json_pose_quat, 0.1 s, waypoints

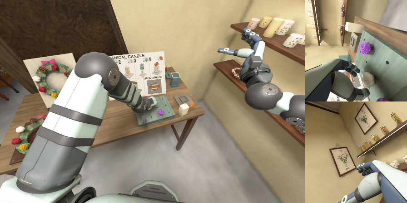R 553 -208 498, 80 60 0, 55 -74 38, 81, tips 13 -10 103, 18 89 104, 3 90 105, -11 90 102. L 579 82 83, 43 32 -84, -60 80 0, 42, tips 13 -12 105, 20 -66 105, 5 -67 105, -8 -34 55. Base. Camera 130 7 674, 63 7 -77, 11 -99 0
{"right": {"position": [0.553, -0.208, 0.498], "rotation": [0.086, -0.613, -0.348, -0.704], "gripper": 0.081, "thumb": [0.013, -0.010, 0.103], "index": [0.018, 0.089, 0.104], "middle": [0.003, 0.090, 0.105], "ring": [-0.011, 0.090, 0.102]}, "left": {"position": [0.579, 0.082, 0.083], "rotation": [0.268, -0.302, 0.911, 0.089], "gripper": 0.042, "thumb": [0.013, -0.012, 0.105], "index": [0.020, -0.066, 0.105], "middle": [0.005, -0.067, 0.105], "ring": [-0.008, -0.034, 0.055]}, "base": [0.000, 0.000, 0.000]}

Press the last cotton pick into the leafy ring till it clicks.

{"right": {"position": [0.554, -0.207, 0.498], "rotation": [0.086, -0.613, -0.349, -0.704]}, "left": {"position": [0.579, 0.082, 0.061], "gripper": 0.029, "thumb": [0.013, -0.018, 0.105], "index": [0.020, -0.058, 0.105], "middle": [0.005, -0.059, 0.105]}, "base": [0.001, 0.000, 0.000]}
